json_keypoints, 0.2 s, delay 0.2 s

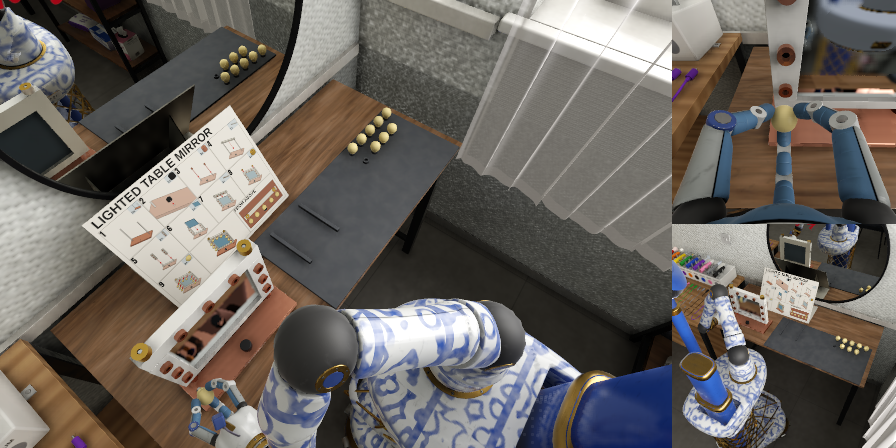R 419 365 98, 94 1 -34, -16 -87 -47, 25, tips 0 -20 146, 18 10 146, -17 10 146. Base. Camera 171 277 905, 30 -41 -86, -80 -60 0
{"arm": {"points": [305.8, 363.7, 138.6, 422.4, 384.0, 108.4, 415.0, 345.1, 87.3], "thumb": [0.0, -20.5, 145.6], "index": [18.2, 10.1, 145.9], "middle": [-17.4, 9.9, 146.1]}, "base": [0.0, 0.0, 0.000]}

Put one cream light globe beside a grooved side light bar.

{"arm": {"points": [321.9, 361.0, 138.6, 437.0, 375.8, 104.7, 432.2, 349.3, 90.4], "thumb": [0.0, -12.0, 142.0], "index": [5.0, 3.5, 139.4], "middle": [-4.5, 3.0, 139.5]}, "base": [0.1, -0.1, 0.000]}
